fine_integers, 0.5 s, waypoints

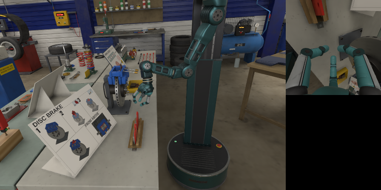R 272 -417 104, -7 -46 -88, -48 -76 43, 28, tips 0 -23 153, 19 11 152, -20 11 152. Base. Camera 1235 -139 656, -86 -22 -45, -22 97 -6
27224,-41744,10407,25673,-6844,780,2846,0,-2280,15262,1910,1103,15229,-1968,1136,15213,0,0,0

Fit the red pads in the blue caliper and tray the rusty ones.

40188,-39291,12979,28437,-13249,-33,2860,0,-2245,15285,1928,1140,15241,-1992,1161,15224,0,0,0
